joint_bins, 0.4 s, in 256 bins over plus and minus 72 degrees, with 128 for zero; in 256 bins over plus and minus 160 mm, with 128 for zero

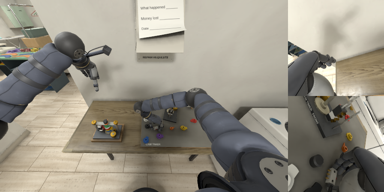R joints 77 30 -108 85 80 -105 157, 457 -242 888, -26 3 -97, -22 -97 2, 30, tips 15 25 124, 21 71 125, 4 68 125, -12 67 122, -28 69 110. L joints 89 19 -62 89 53 -101 57, 609 51 1243, 0 0 -100, -100 0 0, 96, tips 15 12 123, 21 -106 124, 4 -106 125, -13 -107 122, -28 -104 102. Torso joints 790. Base. Camera 130 -30 1510, 71 -27 -65, -35 -94 0

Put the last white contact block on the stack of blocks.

128 128 128 128 128 128 128 26 129 133 127 128 123 127 128 125 127 128 127 128 128 127 128 128 128 128 128 128 128 128 255 128 128 128 128 128 128 128 128 128 128 128 128 128 128 128 128 128 128 128
